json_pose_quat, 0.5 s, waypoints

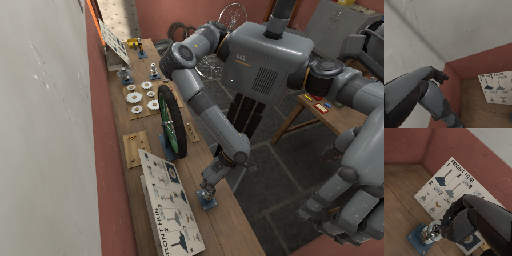R 483 64 195, 0 0 -100, 94 -35 0, 18, tips 17 29 123, 25 65 125, 6 63 124, -14 43 56. L 560 232 641, 0 0 -100, -100 0 0, 96, tips 17 13 122, 29 -106 123, 6 -107 125, -18 -107 121. Base. Camera 757 111 892, -53 -32 -79, -56 83 5
{"right": {"position": [0.483, 0.064, 0.195], "rotation": [0.001, -0.822, -0.569, -0.002], "gripper": 0.018, "thumb": [0.017, 0.029, 0.123], "index": [0.025, 0.065, 0.125], "middle": [0.006, 0.063, 0.124], "ring": [-0.014, 0.043, 0.056]}, "left": {"position": [0.560, 0.232, 0.641], "rotation": [0.000, 0.707, -0.707, 0.000], "gripper": 0.096, "thumb": [0.017, 0.013, 0.122], "index": [0.029, -0.106, 0.123], "middle": [0.006, -0.107, 0.125], "ring": [-0.018, -0.107, 0.121]}, "base": [0.000, 0.000, 0.000]}

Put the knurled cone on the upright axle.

{"right": {"position": [0.483, 0.063, 0.180], "gripper": 0.003, "thumb": [0.019, 0.044, 0.119], "index": [0.024, 0.057, 0.123], "middle": [0.006, 0.057, 0.122], "ring": [-0.013, 0.042, 0.057]}}
